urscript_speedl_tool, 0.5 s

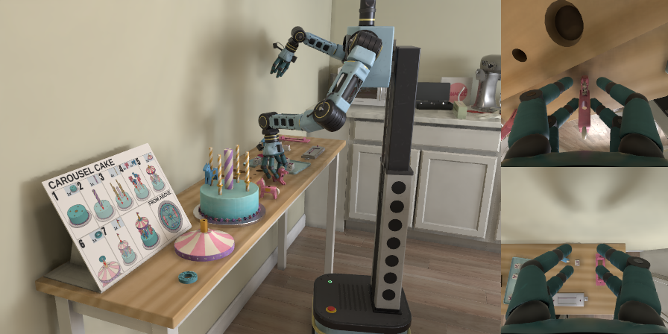R 136 240 2442, -46 87 20, 39 0 92, 34, tips 19 -25 131, 19 25 131, -19 25 131, -19 -25 131. L 103 587 1815, 13 98 -15, 75 0 66, 32, tips 19 24 131, 19 -24 131, -19 -14 132, -19 14 132. Base. Camera 1483, 0 29 96, 100 0 0

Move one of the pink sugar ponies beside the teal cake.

speedl(in_tool([0.000, -0.001, -0.001, 0.00, 0.00, 0.00]), a=5) # right
rq_move(176) # right
set_thumb([0.000, 0.000, 0.000]) # right
set_index([0.000, 0.000, 0.000]) # right
set_middle([0.000, 0.000, 0.000]) # right
set_ring([0.000, 0.000, 0.000]) # right
speedl(in_tool([-0.018, -0.002, -0.023, 0.00, 0.62, 0.00]), a=5) # left
rq_move(182) # left
set_thumb([0.000, 0.000, 0.000]) # left
set_index([0.000, 0.000, 0.000]) # left
set_middle([0.000, 0.000, 0.000]) # left
set_ring([0.000, 0.000, 0.000]) # left
set_base([0.000, 0.000, 0.000])
